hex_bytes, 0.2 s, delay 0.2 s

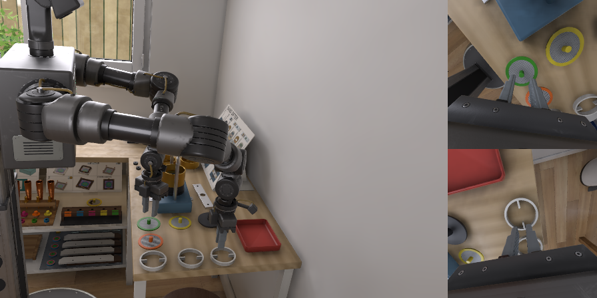R 81 732 971, 0 100 0, 25 0 -97, 16. L -167 739 1113, 0 100 0, 86 0 -50, 29. Base. Camera 1556, 5 39 92, 99 -13 0

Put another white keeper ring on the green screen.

800800800800800800DAB8007FA88B7F67FD801BC9800800800
